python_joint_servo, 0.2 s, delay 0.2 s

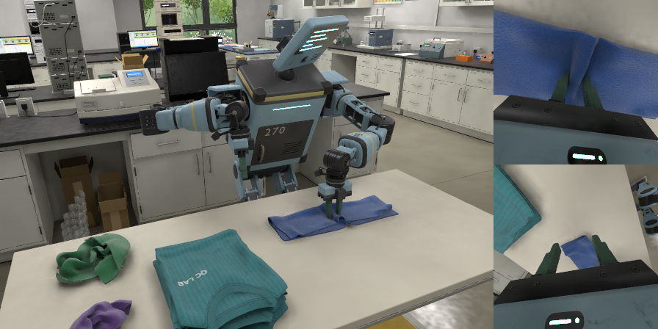R joints 123 72 -84 131 90 -92 -11, 408 -310 996, 18 1 -98, -92 34 -17, 60. L joints 104 8 -91 78 78 -84 70, 513 -12 818, 0 0 -100, 2 100 0, 28. Torso joints 407. Base. Camera 1553 -741 1516, -87 33 -37, 37 93 -3
right.servo_j([2.146, 1.262, -1.471, 2.292, 1.577, -1.599, -0.189])
right.gripper.move(0.060)
left.servo_j([1.809, 0.137, -1.595, 1.367, 1.364, -1.472, 1.221])
left.gripper.move(0.028)
torso.move(0.407)
base.move(0.000, 0.000, 0.000)

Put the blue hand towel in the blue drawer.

right.servo_j([2.146, 1.262, -1.471, 2.290, 1.578, -1.599, -0.191])
left.servo_j([1.803, 0.141, -1.597, 1.367, 1.362, -1.465, 1.217])
left.gripper.move(0.012)
